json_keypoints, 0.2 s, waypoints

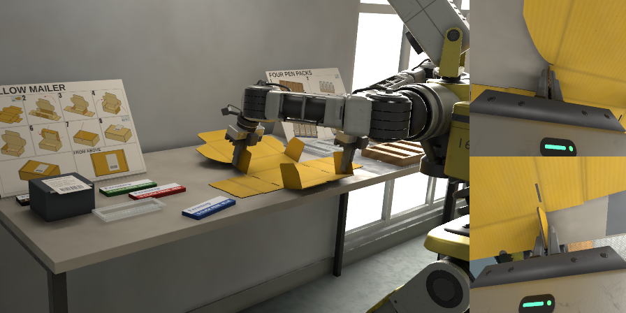R 387 -96 36, 18 0 -98, 2 -100 0, 3. L 621 138 35, 31 1 -95, 2 -100 -1, 2. Base. Camera -578 1168 474, 74 -63 -26, -64 -77 4
{"right": {"points": [365.8, -96.7, 153.7, 387.1, -85.0, 35.7, 387.6, -107.6, 35.7]}, "left": {"points": [583.7, 136.3, 149.5, 620.8, 126.7, 35.2, 620.3, 149.2, 35.4]}, "base": [0.0, 0.0, 0.000]}

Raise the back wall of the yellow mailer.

{"right": {"points": [392.1, -96.0, 158.7, 392.2, -86.3, 38.7, 392.4, -106.4, 38.8]}, "left": {"points": [560.1, 136.4, 149.2, 615.0, 127.9, 42.4, 614.6, 147.9, 42.5]}}
